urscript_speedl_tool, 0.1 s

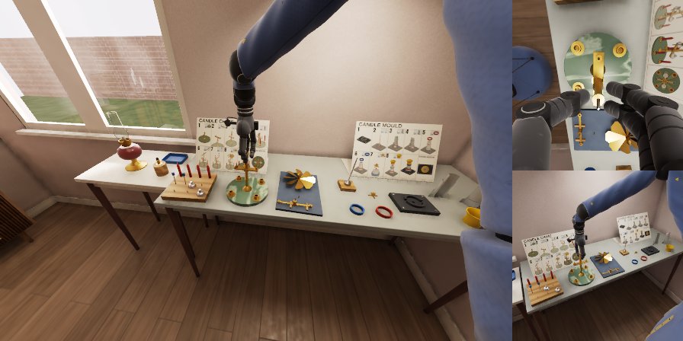R -40 366 642, 0 100 0, 24 0 97, 21, tips 0 -23 177, 15 21 178, -15 20 178. Base. Head -7 34. Camera 1374, 0 57 82, 100 0 0

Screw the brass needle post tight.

speedl(in_tool([-0.015, -0.019, -0.001, 0.01, 0.01, 0.06]), a=5)
rq_move(234)
set_thumb([0.000, 0.020, 0.000])
set_index([0.000, -0.020, 0.000])
set_middle([0.000, -0.020, 0.000])
set_base([0.000, 0.000, 0.00])
set_head([0.00, 0.00])
